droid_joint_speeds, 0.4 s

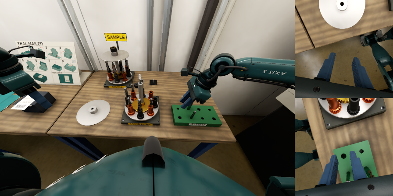R joints 104 54 -106 115 -75 65 -30, 416 -152 137, 2 34 -94, 100 -6 0, 26. L joints 142 86 -122 124 -75 105 9, 319 371 230, 0 -1 -100, -50 -87 0, 36. Torso joints 406. Base. Camera 110 3 485, 69 3 -72, 4 -100 0

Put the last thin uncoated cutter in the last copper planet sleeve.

[0.16, -0.04, -0.24, 0.07, -0.34, 0.49, 0.86, 0.77, 0.00, 0.00, 0.00, 0.00, 0.00, 0.00, 0.00, 0.67, 0.000, 0.000, 0.000, 0.000]
